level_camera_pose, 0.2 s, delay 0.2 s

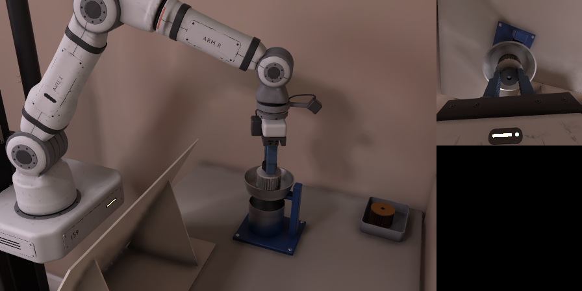R 118 476 868, 1 100 0, 0 0 -100, 31. Base. Camera 1499, 0 44 90, 100 -1 0
R530619467501600500500500400031 B500500500

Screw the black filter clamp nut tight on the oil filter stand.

R530619467501600500500500400042
